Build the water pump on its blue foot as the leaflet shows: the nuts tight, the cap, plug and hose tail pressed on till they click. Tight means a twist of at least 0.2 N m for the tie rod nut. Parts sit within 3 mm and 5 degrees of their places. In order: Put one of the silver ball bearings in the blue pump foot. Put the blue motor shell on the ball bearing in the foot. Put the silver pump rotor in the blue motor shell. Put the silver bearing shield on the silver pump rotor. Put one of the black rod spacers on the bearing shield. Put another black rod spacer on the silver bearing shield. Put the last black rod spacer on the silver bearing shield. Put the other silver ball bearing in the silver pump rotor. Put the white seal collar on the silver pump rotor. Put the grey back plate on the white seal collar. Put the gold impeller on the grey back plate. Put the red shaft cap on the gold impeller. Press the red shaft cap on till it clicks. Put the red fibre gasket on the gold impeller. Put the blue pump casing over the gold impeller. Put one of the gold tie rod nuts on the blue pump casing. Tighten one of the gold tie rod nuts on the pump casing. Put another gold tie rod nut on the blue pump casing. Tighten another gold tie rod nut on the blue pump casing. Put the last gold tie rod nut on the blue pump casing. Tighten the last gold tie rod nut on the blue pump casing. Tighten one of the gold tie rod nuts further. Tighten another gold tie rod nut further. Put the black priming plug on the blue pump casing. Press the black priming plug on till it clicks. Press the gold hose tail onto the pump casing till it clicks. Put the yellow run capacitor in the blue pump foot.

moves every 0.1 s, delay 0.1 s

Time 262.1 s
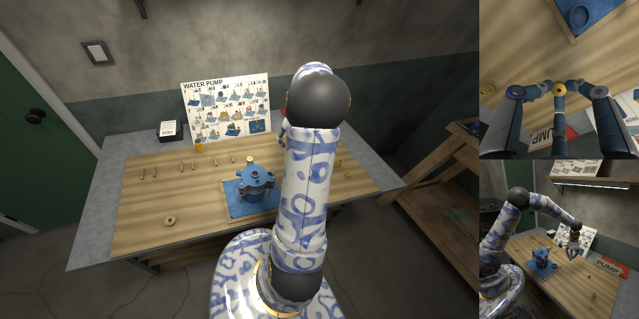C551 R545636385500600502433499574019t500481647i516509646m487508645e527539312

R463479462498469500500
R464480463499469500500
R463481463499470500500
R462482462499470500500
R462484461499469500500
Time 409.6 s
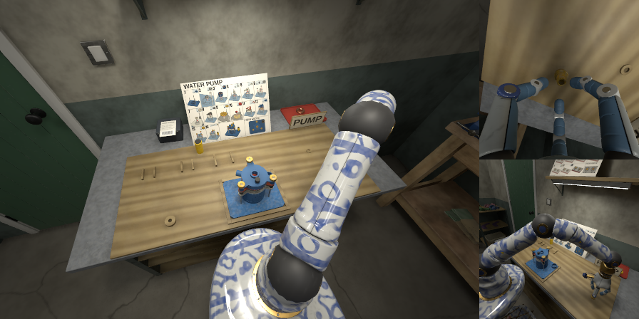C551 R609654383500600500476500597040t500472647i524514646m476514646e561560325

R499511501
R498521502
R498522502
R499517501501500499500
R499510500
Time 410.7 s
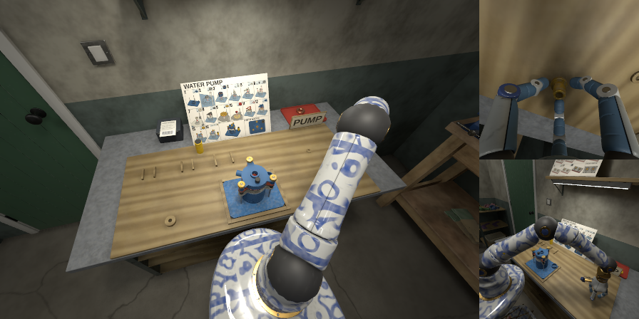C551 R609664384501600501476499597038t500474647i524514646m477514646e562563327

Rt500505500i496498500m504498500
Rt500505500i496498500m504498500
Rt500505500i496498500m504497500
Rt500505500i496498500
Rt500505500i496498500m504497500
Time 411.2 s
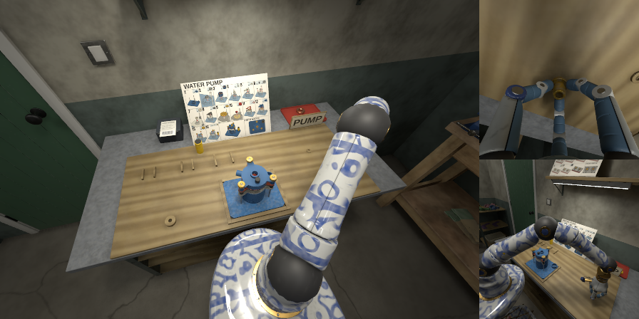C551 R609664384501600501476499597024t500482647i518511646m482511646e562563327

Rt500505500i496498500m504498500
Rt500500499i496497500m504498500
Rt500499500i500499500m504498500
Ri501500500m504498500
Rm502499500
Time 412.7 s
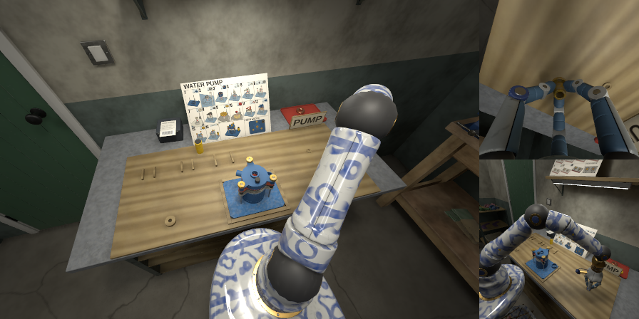C551 R597650379501600501462500593012t500485646i514508646m490506645e556553321

R454475483499485501500t500514493
R454476483499485500500
R453476483499486500500
R454477483499486501500
R452478483499485501500
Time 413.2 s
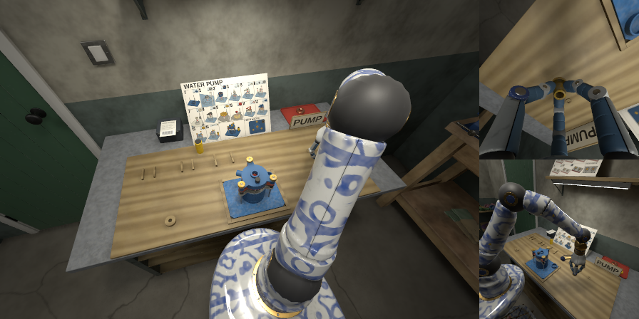C551 R573637370501600501438500579012t500486646i513508646m490506645e542538306

R452479482499485501500
R452479482499485501500
R453480482500485501500
R451481482500485501500
R451482482499486501500
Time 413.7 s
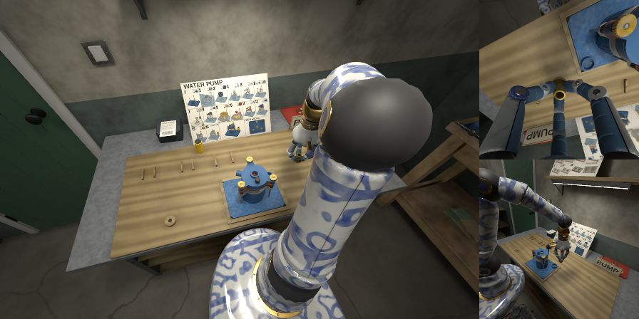C551 R547626360500600502419499559012t500486646i513508646m490506645e531530288

R451483483499486500500
R450485482499485500500
R449488481499485501500m516491490
R451493482499486501500
R460503486499491501500
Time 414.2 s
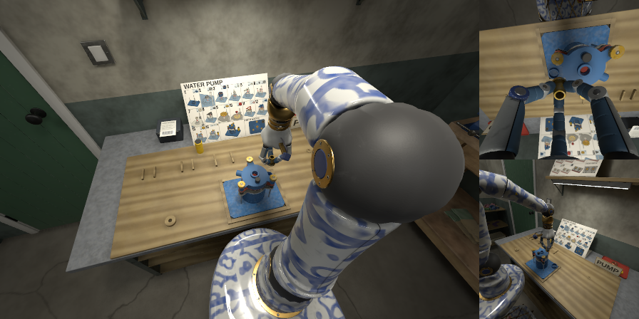C551 R521618350501600501406500535012t500486646i513508646m490506645e525528274

R472510490500496501500
R485509495
hold
hold
hold
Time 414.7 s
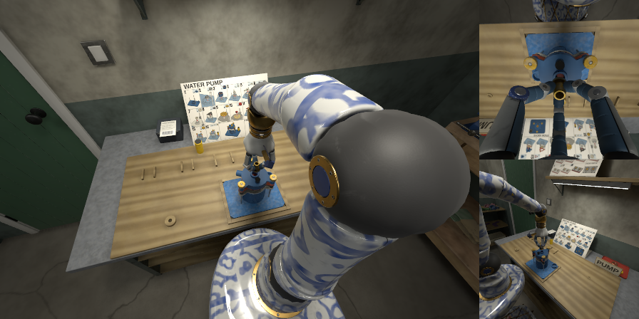C551 R511621346500600501404500529012t500486646i513508646m489506645e524527271

R499505501497499501500
R499510502494499501500
R499511503i480487487m516492491
R500509501
R500508499
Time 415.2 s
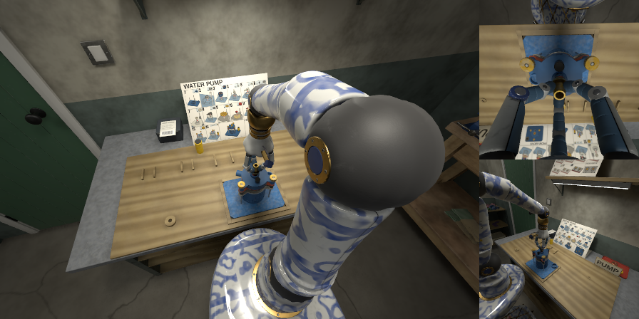C551 R510625347499600496404501528012t500486646i513508646m489506645e524528276

R500508500
hold
hold
hold
hold
R500502500
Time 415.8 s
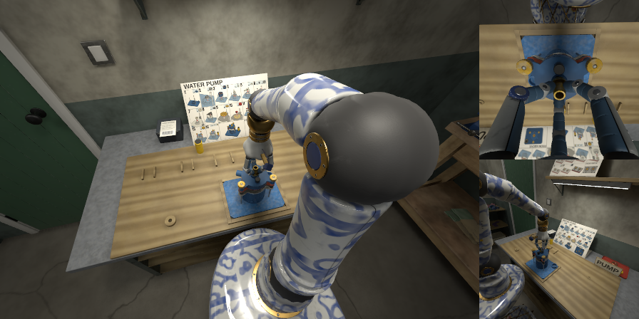C551 R510628347499600496404500528012t500486646i513508646m489506645e524528278

R500504500
R500507500
R500511500
R500514500i481489488m517491489
R501517500
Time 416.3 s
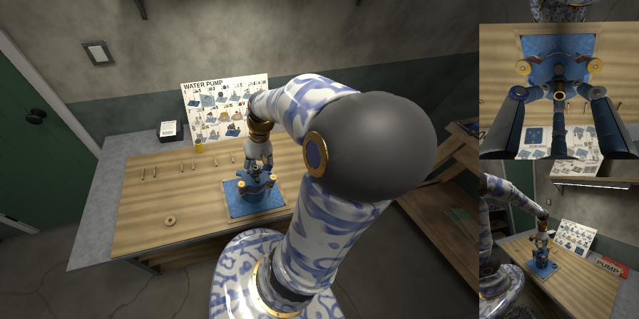C551 R510629347499600497404500528012t500485646i513508645m490505645e524528279

hold
hold
R500511500
R500506500
R500505500
hold
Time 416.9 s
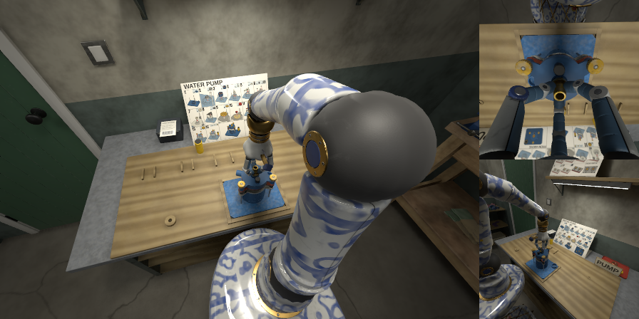C551 R510629347499600496404500528012t500486645i513508645m490506644e524528279

hold
R500502500
R500499500
R500499500
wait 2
Rt500507497i490494495m509495495
Rt500500499i499500500m501500500
Rt500499500i501500500m499500500
Rt500499500i501501500m499501500
Rt500498500i501501500m498501500
Rt500497500i502501500
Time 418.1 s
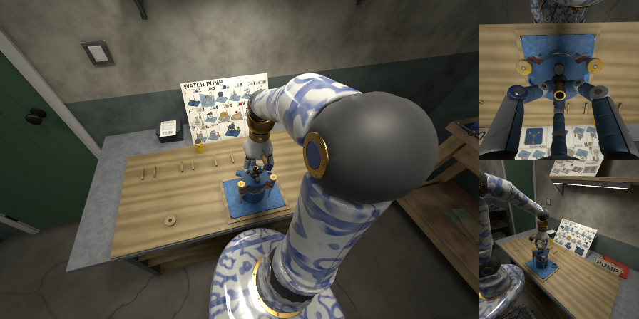C551 R510628347499600496404500528016t500484646i515509646m488507645e524528278

Rt500490500i509505500m490506500
Rt500486501i513507500m486509501
Rt500486500m486509501
Rt500491500
Rt500496500i504502500
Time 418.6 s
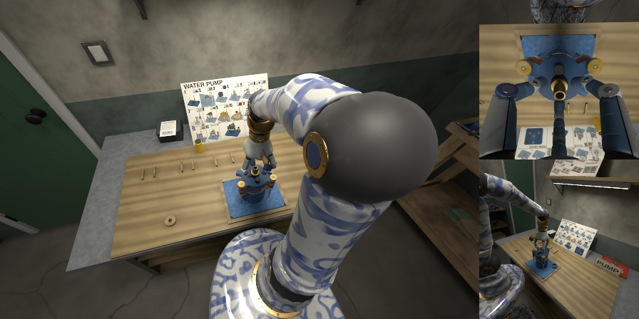C551 R510628347499600496404500528046t500468646i527516646m474515646e524528278

Rm498501500
R500492500
R499479501500499500500
R492470507500498500500
R481468518500496500500
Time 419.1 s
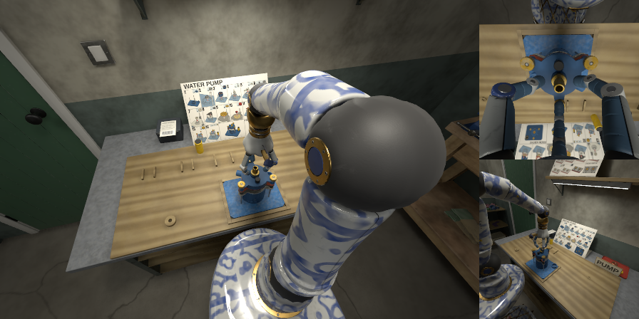C551 R510622347499600496404500527052t500466646i530517646m471517646e524528276

R471475528500495500500
R465487534501495500500
R462498537501495501500
R461504537501495501500
R461509537501495501500
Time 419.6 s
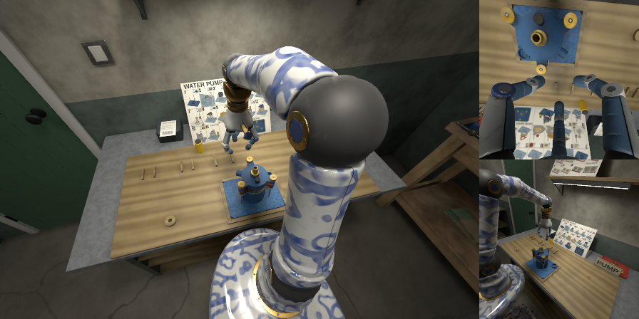C551 R493614364500600497402500519052t500466646i530517646m471517646e522530290

R462512536501495500500
R462515536501495500500
R462518536502495501500
R463520535502495501500
R464521534502494501500
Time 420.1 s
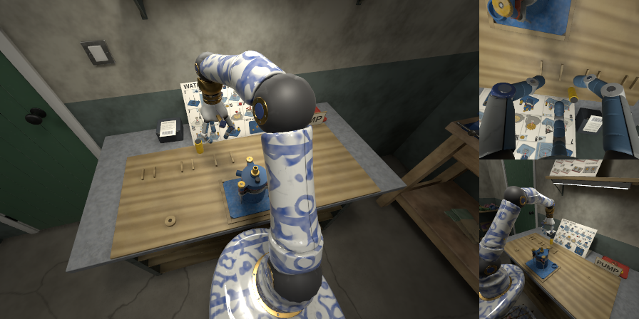C551 R472621383500600497400500510052t500466646i530517646m471517646e514541313

R465524534501494501500
R466526533501495500500
R467529531502495500500
R468533530502495500500
R474534525502496501500
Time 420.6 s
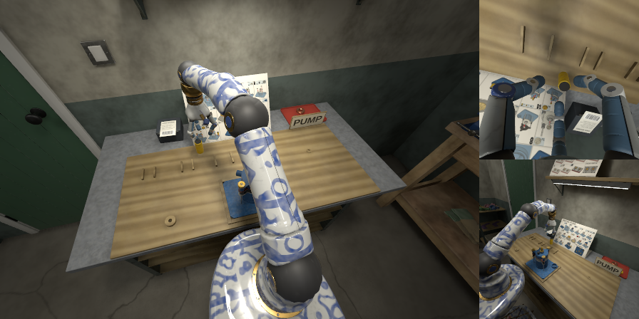C551 R454635400500600498400500500052t500466646i530517646m471517646e501562332

R482533517
R490524509501499501500
R495512504501499500500
hold
hold
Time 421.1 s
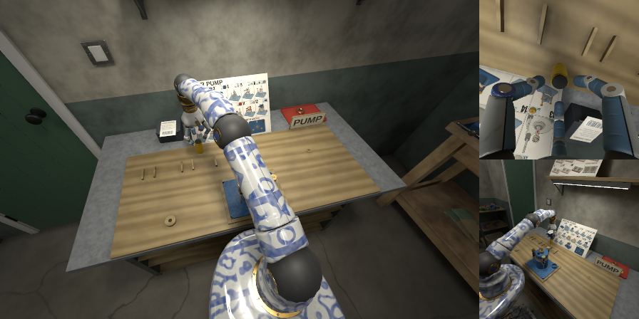C551 R447647406500600499400500497052t500466646i530517646m471517646e493579339

hold
R500511500
R500522500
R500523500
R500517500
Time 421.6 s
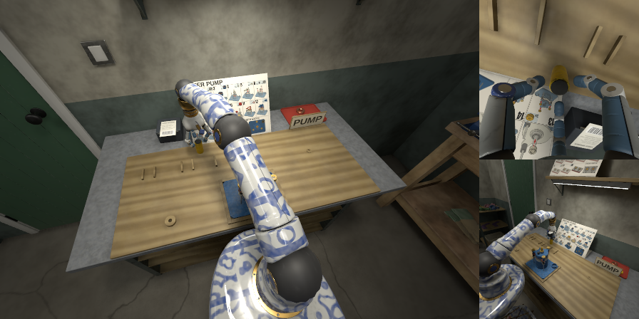C551 R447653406500600500400500497052t500466646i530517646m471517646e493579339

R500509500
hold
R501500500
hold
Rt500502500i498499500m502499500
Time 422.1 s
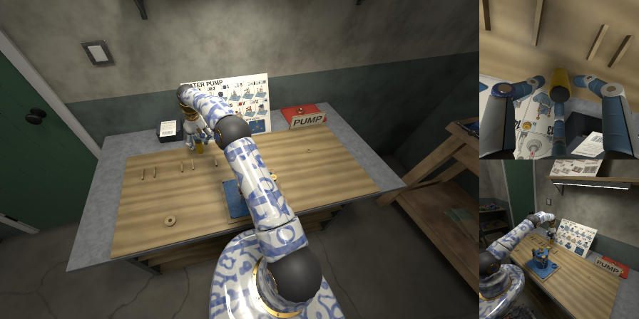C551 R447656406500600500400500497052t500466646i530517646m471517646e493581340

Rt500504500i497498500m504498500
Rt500504500i497498500
Rt500504500i497498500m504498500
Rt500504500i497498500m503498500
Rt500504500i497498500m503498500
Rt500504500i497498500m503498500
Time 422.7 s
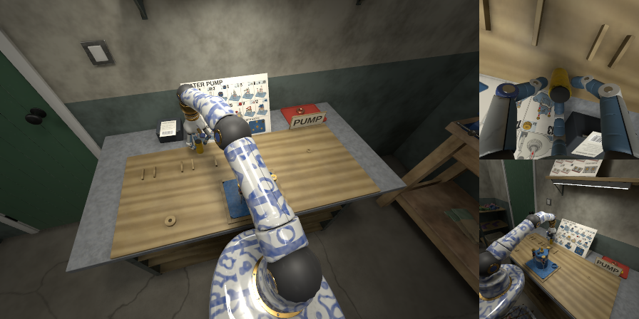C551 R447656406500600500400500497041t500472646i526515646m476514646e493580340

Rt500504500i497498500m503498500
Rt500504500i497498500m503498500
Rt500504500i497498500m504498500
Rt500499500i501500500m504498500
Rm504498500
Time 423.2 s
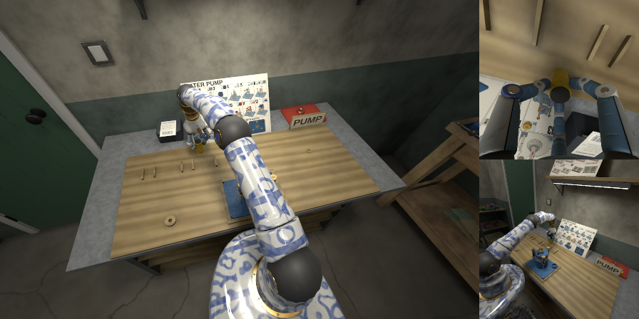C551 R447656406500600500400500497032t500477647i523513647m480512646e493580340

Rt500508497i490494496m508495496
Rt500517493i480489491m517490490
R500498500t500517493i480489490m517490490
R500487500
R502473498501498500500i482488491
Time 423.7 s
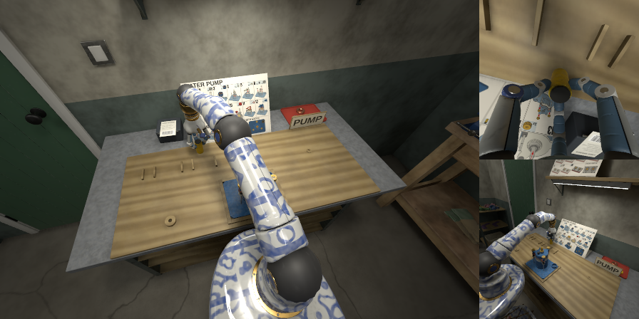C551 R447656406500600500400500497028t500478646i521513646m483510646e493580340

R510462494501495500500
R519455490500492500500t500516493i481487490m518490490
R527457486499491500500t500518492i478486488m520489488
R532462483499491500500t500520490i476485486m523488486
R536466481500491500500t500521490i474484485m524487485
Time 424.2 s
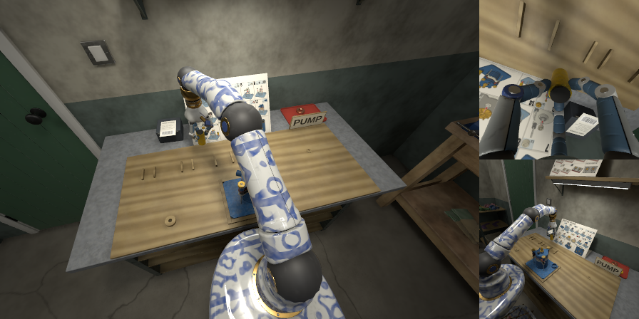C551 R455637403499600501401500486028t500478646i521513646m483510645e500566334

R539469479500491499500
R541474478499491499500m523487485
R543477477499491500500
R544480477499491500500
R544482476499491499500
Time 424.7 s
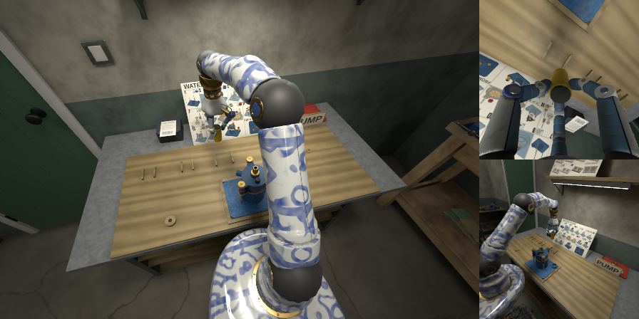C551 R476621392499600501405500470028t500479646i521513646m483510645e516546320

R546486476499491499500
R547490476499491500500
R547494476499491500500
R546498476499491499500
R546505476499491499500
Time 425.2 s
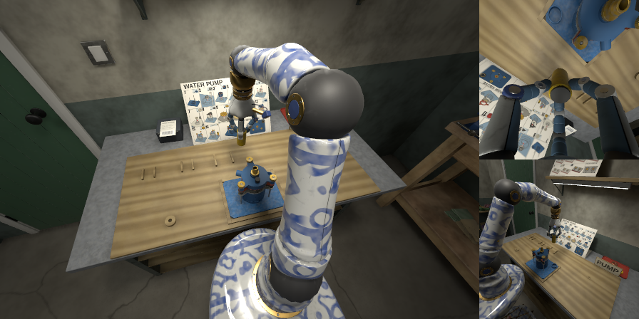C551 R500615379499600501411499454028t500479646i521513646m483510645e526535303

R546512476499491499500
R542522479500491499500
R535531482500491499500
R525540487499492499500
R515545492500495500500
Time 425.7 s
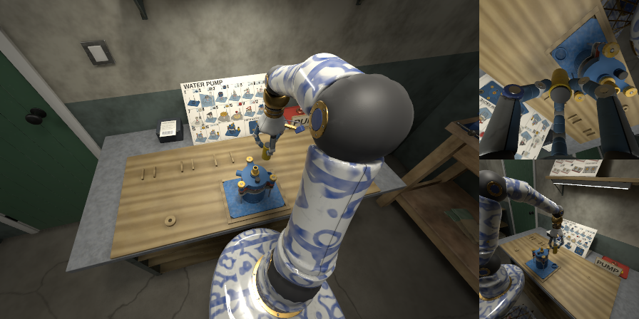C551 R523624367499600500420500440028t500479646i521513646m483510645e530531292

R507542497500498500500i475483485m523488486
R502534499
R500519500
hold
Rt500518491i477485487m520490488
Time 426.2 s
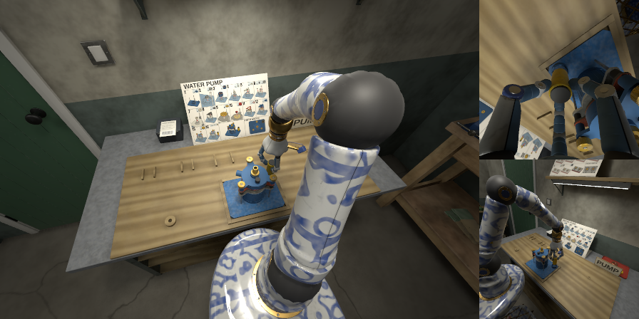C551 R527643365499600500423499436028t500479646i521513646m483510645e533533299

Rt500514494i482487491m516493492
R499500500
R498504500
R498508500i481487490
R499510500500500499500
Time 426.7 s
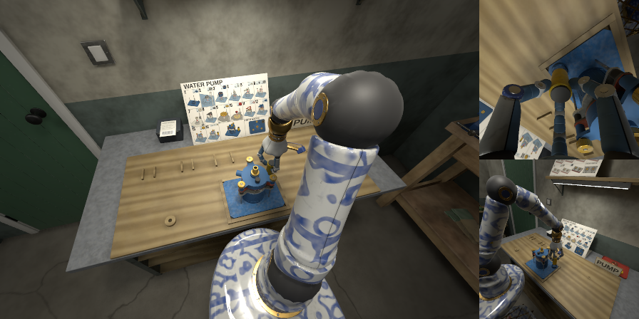C551 R527644365499600500423499436028t500478646i522513646m484511645e533533299

R499510500
R500509500t500516493i479487489m516491491
R500509501t500518492i477486487m519490490
R500510500t500520490i474484484m521488487
R500511500i473483484m523488487e506504506
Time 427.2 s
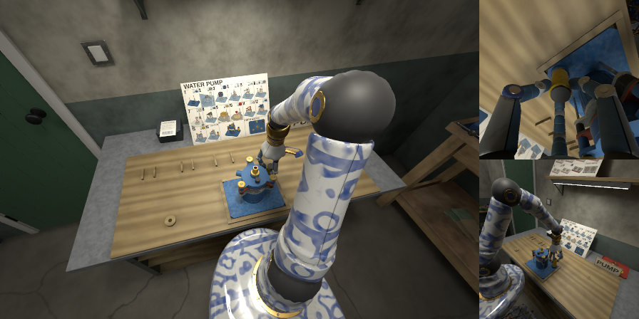C551 R527650365500600500423500436028t500478646i522513646m484511645e533535303

R500508500t500520490e505503504
hold
hold
hold
Rt500516493i479487489m517491491
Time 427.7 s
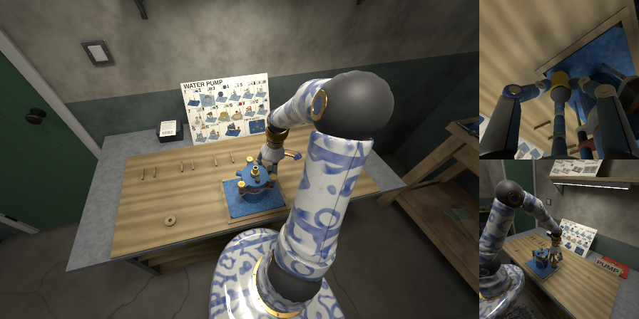C551 R527653365500600500423500436028t500479646i522513646m484511645e535536304

Rt500505498i493495497m506497497
Rt500499500i501500500m499500500
Rt500499500i501500500m499501500
Rt500498500i501501500m499501500
Rt500498500i502501500m499501500
Rt500494500i505503500m494504500
Rt500493500i506503500m491504500
Ri504502500m493503500
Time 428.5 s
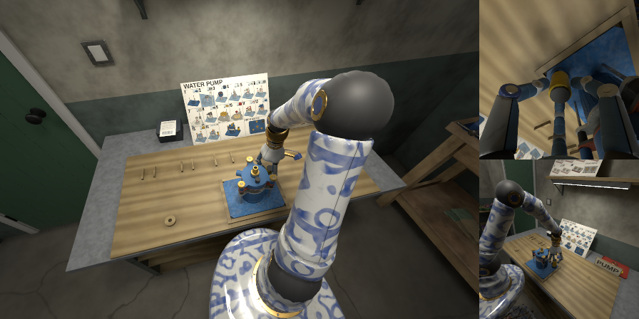C551 R527653365500600500423500436039t500473646i526516646m479513646e535536304

Ri501500500
R500497500i499499500
R500485499
R502471498
R507460494
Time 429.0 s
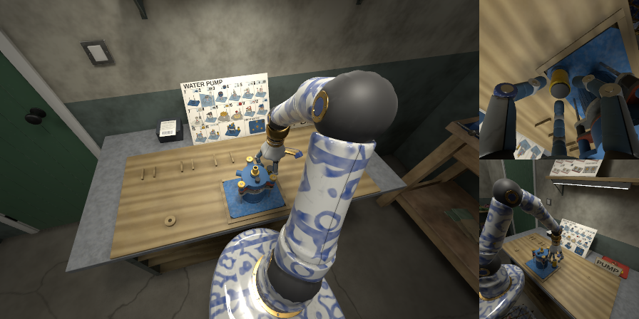C551 R527648365500600500423500436047t500469646i528516646m473516646e534535302

R513453489m499500500
R519453483
R523456480
R527458477
R529461475
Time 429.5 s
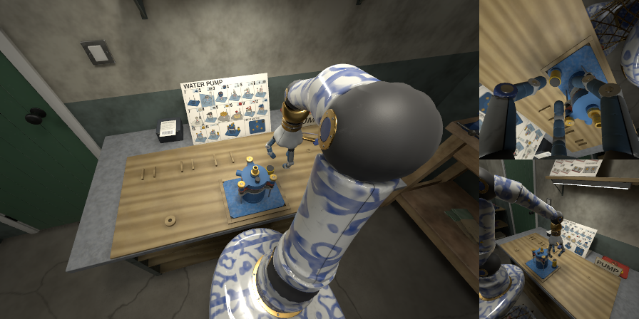C551 R536624357500600501423501436047t500469646i527516646m472516646e530529284

R530463474
R531467474
R529478476
R524490480
R514497488
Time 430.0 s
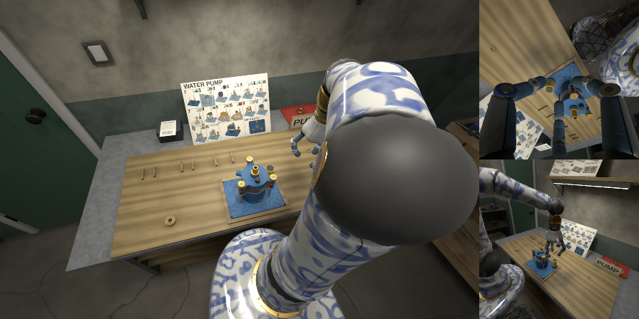C551 R551608344500600501423500436047t500469646i527516646m472516646e524527270

hold
hold
hold
hold
hold
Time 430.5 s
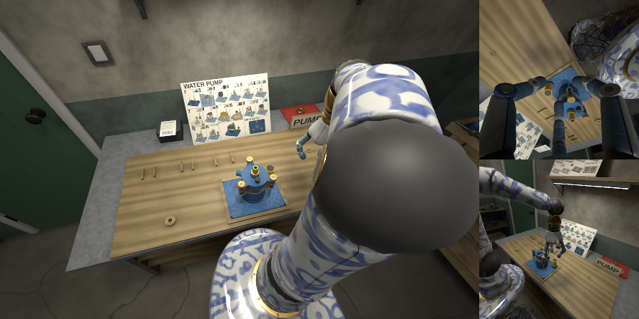C551 R554608342500600500423500436047t500469646i527516646m472516646e524527268

hold
hold
hold
hold
hold
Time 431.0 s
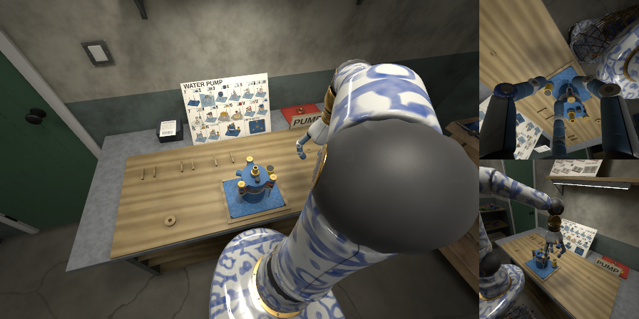C551 R554608342500600500423500436047t500469646i527516646m472516646e524527269

done
